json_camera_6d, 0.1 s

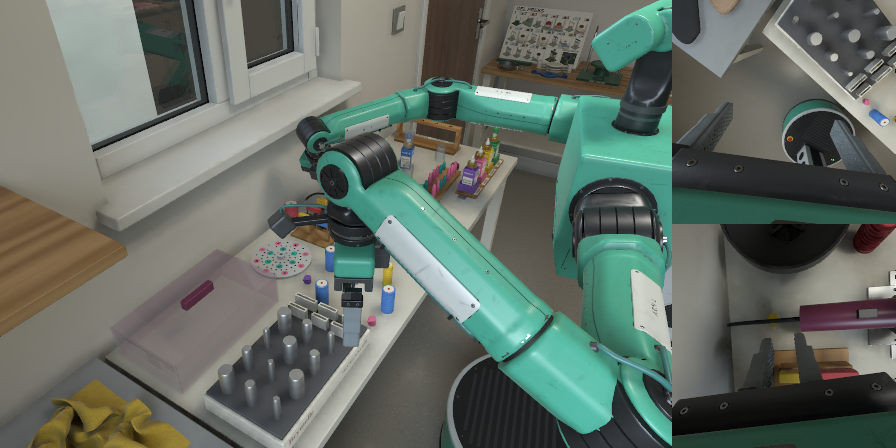R -21 -110 1384, 17 54 82, 90 25 -35, 24. L 21 111 668, -1 83 56, 3 -55 83, 110. Base. Camera 783, 0 -83 -56
{"right": {"position": [-0.021, -0.110, 1.384], "rotation": [0.400, -0.800, 0.448, 0.901, 0.254, -0.351], "gripper": 0.024}, "left": {"position": [0.021, 0.111, 0.668], "rotation": [-0.999, -0.030, 0.019, 0.032, -0.555, 0.831], "gripper": 0.110}, "base": [0.000, 0.000, 0.000]}

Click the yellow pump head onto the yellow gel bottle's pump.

{"right": {"position": [-0.023, -0.108, 1.387], "rotation": [0.400, -0.802, 0.444, 0.901, 0.255, -0.351], "gripper": 0.024}, "left": {"position": [0.021, 0.112, 0.668], "rotation": [-0.999, -0.029, 0.019, 0.032, -0.555, 0.831], "gripper": 0.110}, "base": [0.000, 0.000, 0.000]}
